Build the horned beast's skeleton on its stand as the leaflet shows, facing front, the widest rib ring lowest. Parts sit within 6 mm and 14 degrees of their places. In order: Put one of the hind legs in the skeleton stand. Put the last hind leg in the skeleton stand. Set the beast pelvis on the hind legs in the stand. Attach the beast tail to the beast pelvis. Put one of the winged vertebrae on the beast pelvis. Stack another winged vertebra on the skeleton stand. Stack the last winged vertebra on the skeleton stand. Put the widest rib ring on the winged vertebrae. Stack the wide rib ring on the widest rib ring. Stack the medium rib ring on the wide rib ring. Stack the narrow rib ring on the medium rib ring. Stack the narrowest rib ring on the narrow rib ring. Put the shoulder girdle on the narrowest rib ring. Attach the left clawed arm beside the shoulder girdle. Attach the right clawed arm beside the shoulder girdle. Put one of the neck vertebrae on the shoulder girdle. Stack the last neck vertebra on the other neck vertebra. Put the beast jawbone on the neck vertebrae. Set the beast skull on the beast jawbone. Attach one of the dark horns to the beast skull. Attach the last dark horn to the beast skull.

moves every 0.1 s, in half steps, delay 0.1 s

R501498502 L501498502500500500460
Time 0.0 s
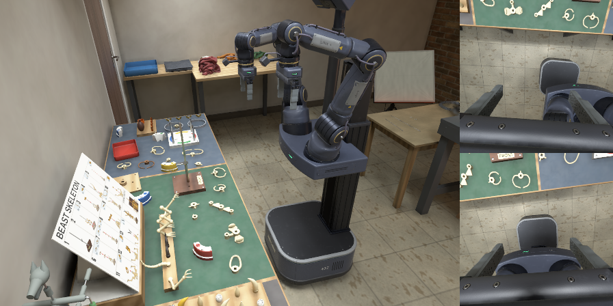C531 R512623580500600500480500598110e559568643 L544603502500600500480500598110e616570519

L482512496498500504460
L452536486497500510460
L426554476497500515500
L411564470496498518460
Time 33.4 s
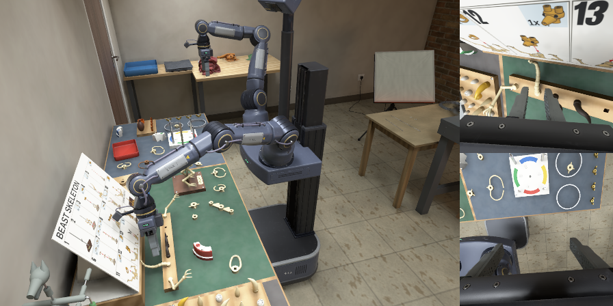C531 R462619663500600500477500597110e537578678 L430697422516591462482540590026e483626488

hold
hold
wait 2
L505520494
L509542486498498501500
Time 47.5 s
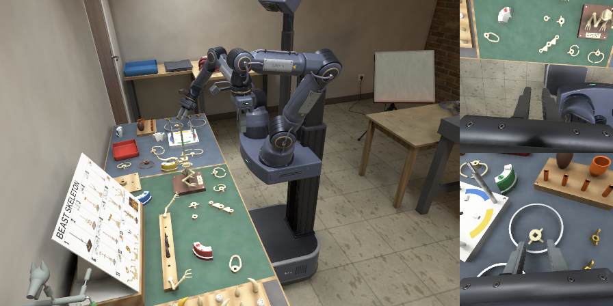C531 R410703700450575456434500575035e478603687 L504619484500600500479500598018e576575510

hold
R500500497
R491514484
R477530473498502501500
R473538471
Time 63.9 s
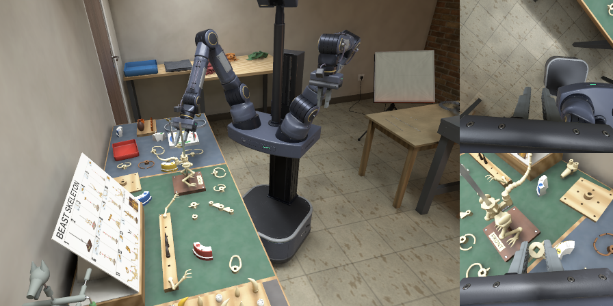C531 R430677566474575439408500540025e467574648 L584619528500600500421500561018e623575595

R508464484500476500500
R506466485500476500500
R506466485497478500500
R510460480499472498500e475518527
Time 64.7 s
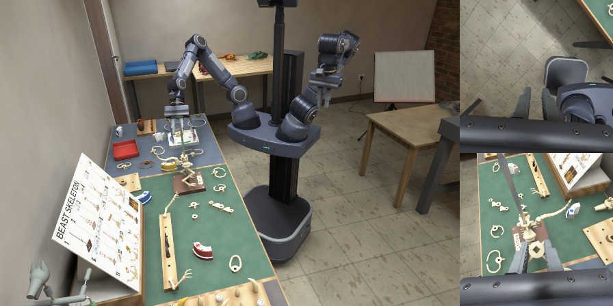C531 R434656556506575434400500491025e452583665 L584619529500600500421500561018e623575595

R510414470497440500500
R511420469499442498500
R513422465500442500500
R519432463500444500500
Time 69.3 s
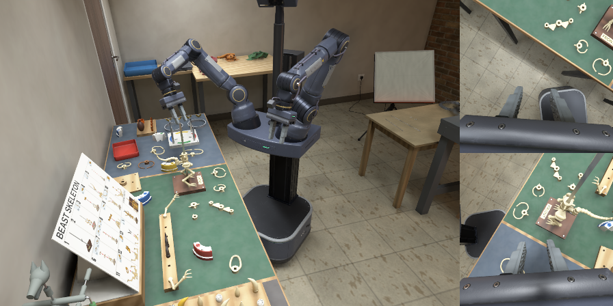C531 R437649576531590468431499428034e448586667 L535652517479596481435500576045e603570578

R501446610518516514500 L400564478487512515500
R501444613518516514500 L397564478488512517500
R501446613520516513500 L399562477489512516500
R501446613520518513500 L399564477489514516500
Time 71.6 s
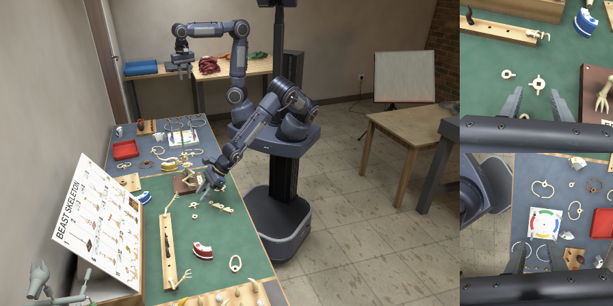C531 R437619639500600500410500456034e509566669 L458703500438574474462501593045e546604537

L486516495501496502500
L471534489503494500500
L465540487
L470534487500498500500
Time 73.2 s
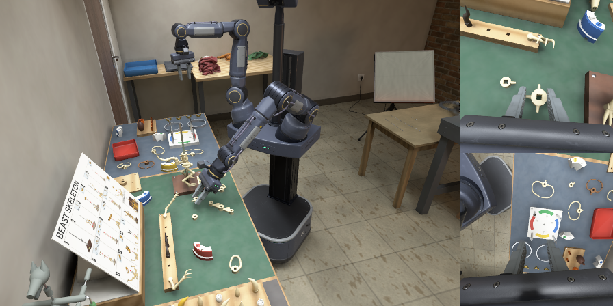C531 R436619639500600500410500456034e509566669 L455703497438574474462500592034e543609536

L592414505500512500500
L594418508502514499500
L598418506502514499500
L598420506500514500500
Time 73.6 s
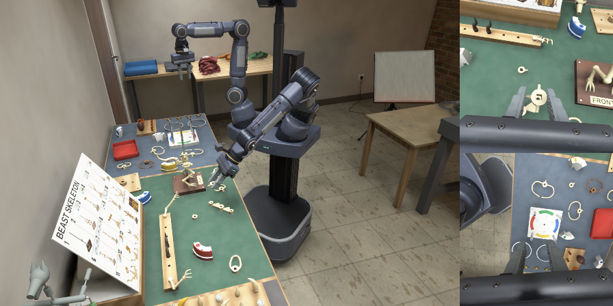C531 R437619639500600500410500456034e509566669 L474685498436575480470500595034e567596535

L599418507501514502500
L597418509501514502500
L599418507500514500500
L597420509500514500500
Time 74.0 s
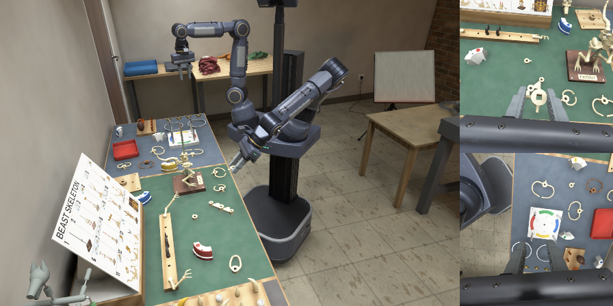C531 R437619639500600500410500456034e509566669 L496667499434574486480500598034e594589539

L596418507500514500500
L596418507502514499500
L597418509502514499500
L597418509501514502500
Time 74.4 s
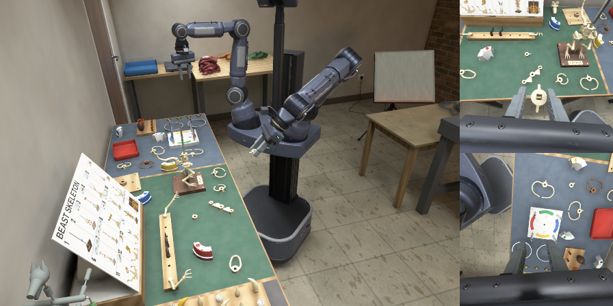C531 R437619639500600500410500456034e509566669 L517650501434575493489500599034e610583553

L598416506501514502500
L598416506500514500500
L597416509500514500500
L594418508501514502500
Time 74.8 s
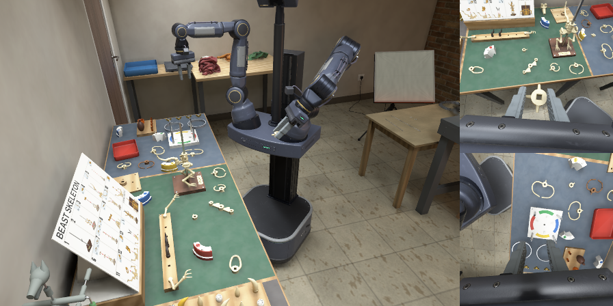C531 R437619639500600500410500456034e509566669 L538632502434575499499501600034e614576569

L588426506501512502500
L575436506500510500500
L542464503500508500500
L514486502
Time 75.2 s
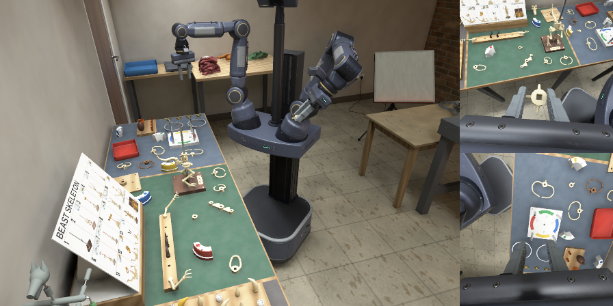C531 R437619639500600500410500456034e509566669 L555618503434575504507501600034e610572577

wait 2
L501498502
hold
B500500497
L501498502 B501501487
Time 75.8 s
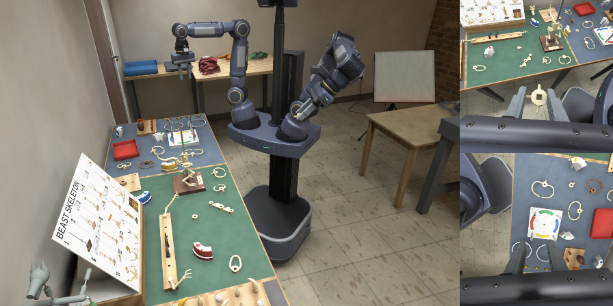C531 R437619639500600500410500456034e509566669 L556617503433574505509500600034e610572577

B502502473
B503502459
B503502448
B503503438
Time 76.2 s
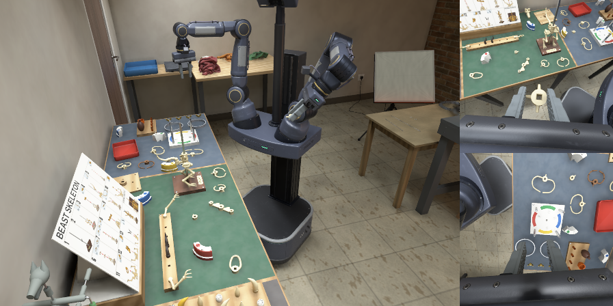C531 R437619646500600500407500463034e511566671 L546617502434574510516500599034e606572571

B504504432
B504504429
B504504428
B504503431
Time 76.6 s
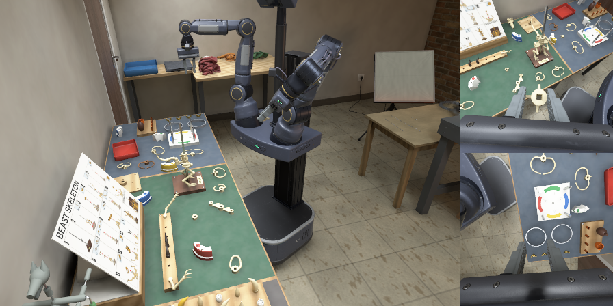C531 R441619668500600500401500483034e519566677 L518617504438574524536500593034e591572560

B504503435
B504503444
B503503455
B502502467
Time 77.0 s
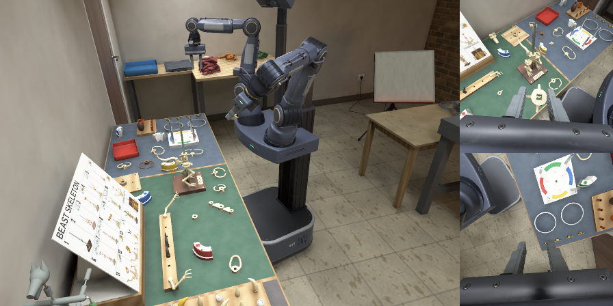C531 R449619687500600500400500502034e526566681 L492617511444575535553500585034e574572552

B501501481
B500500492
B500500489
B501502476
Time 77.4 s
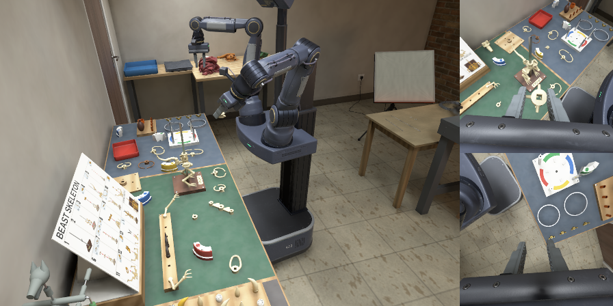C531 R452619693500600500400500509034e529566681 L483617515446574539559500581034e568572549

B501503461
B501504449
B501505440
B502505433
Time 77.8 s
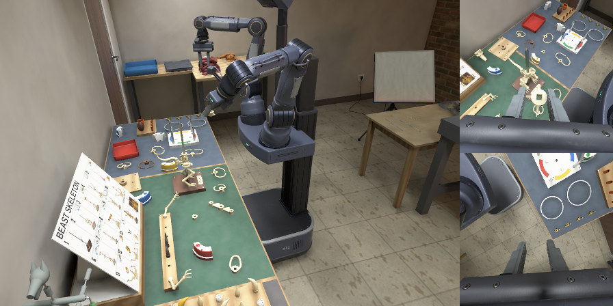C531 R459619702500600500402500520034e535566682 L471617522451574545568500574034e559572547

B502505429
B502505427
B502505430
B502505436
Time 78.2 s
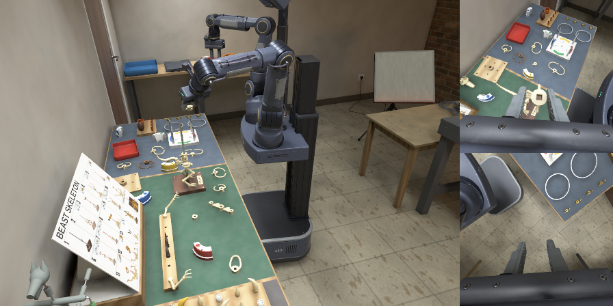C531 R476619718500600500409500541034e546566682 L449617539461574554582500558034e540572545

B501504444
B501503457
B501503468
B501502481
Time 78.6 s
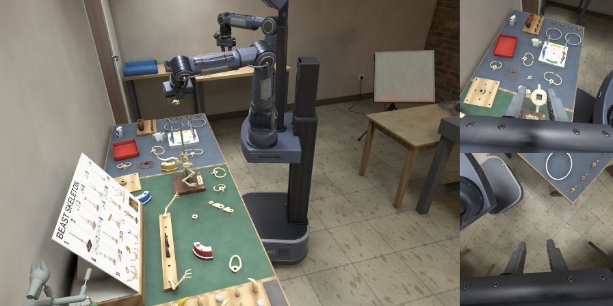C531 R492619728500600500417500555034e554566681 L434617556471575560590500543034e526572546

hold
hold
hold
hold
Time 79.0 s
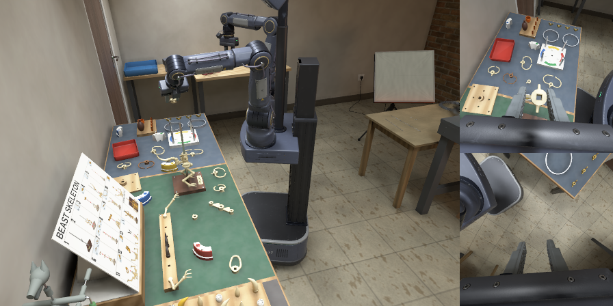C531 R495619729500600500419500558034e555566680 L432617560473574561592500540034e522572547

hold
L513510470500508500500
L525520441500516500500
L532532420500520500500
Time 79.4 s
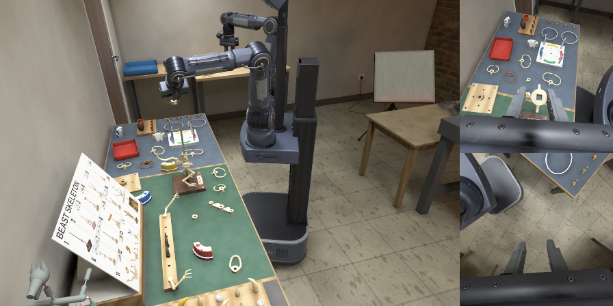C531 R495619729500600500419500558034e555566680 L433619556476574562593500536034e522573545

L534538416500522500500
L527538437500516500500
L518536458498510501500
L509520483
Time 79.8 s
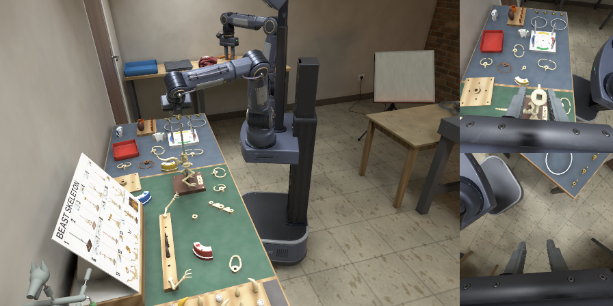C531 R495619729500600500419500558034e555566680 L439627540484574565597501523034e520578536

L505506496499502498500
hold
L501498502
hold
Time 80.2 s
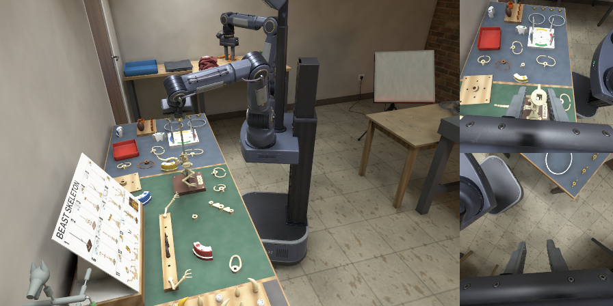C531 R495619729500600500419500558034e555566680 L440629538485575565598500522034e519579534

hold
L502498503
hold
L502498503
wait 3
L501502502
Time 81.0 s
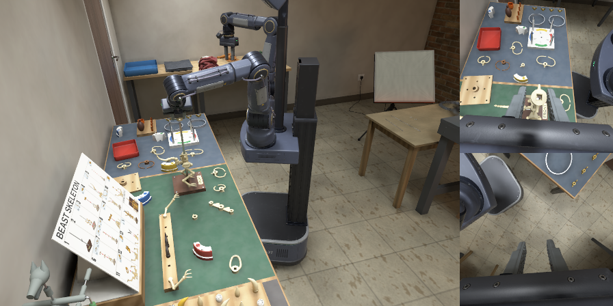C531 R495619729500600500419500558034e555566680 L440629539485575565598500522034e519579534

L500508503
L498516501
L500518500
L503512500
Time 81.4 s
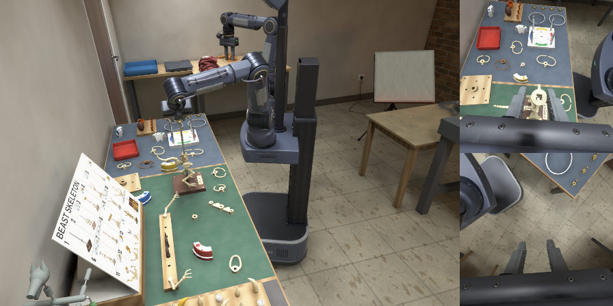C531 R495619729500600500419500558034e555566680 L439632539485575565598500522034e519580534

L503502500500498500500
L501498502
hold
L501502502
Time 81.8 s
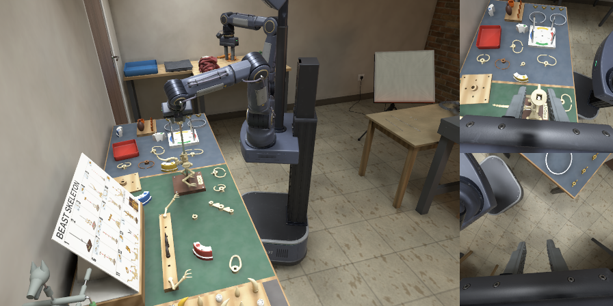C531 R495619729500600500419500558034e555566680 L439633539485575565597500523034e519580534

L501524502
L501548502
L501562502
L501566502
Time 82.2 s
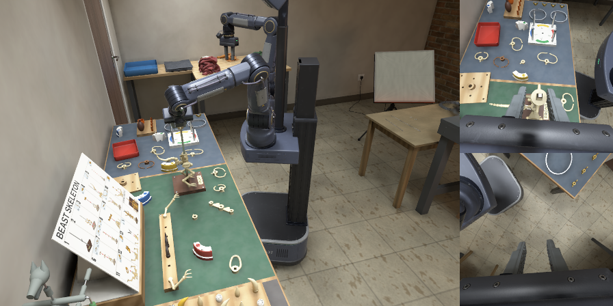C531 R495619729500600500419500558034e555566680 L439640539485575565597500523034e519581532

L501570502e497522472
L501570502
L500572500
L500568500
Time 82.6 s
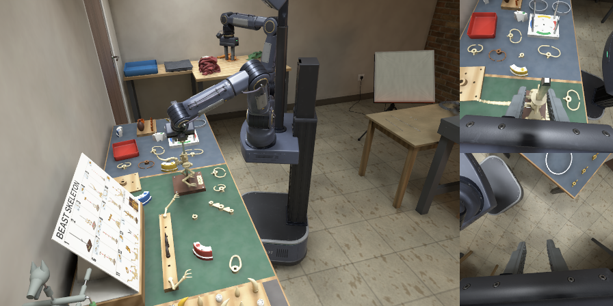C531 R495619729500600500419500558034e555566680 L439656539485574565597500523034e518585527

L500562500
L500552500
L500530500
L500512500
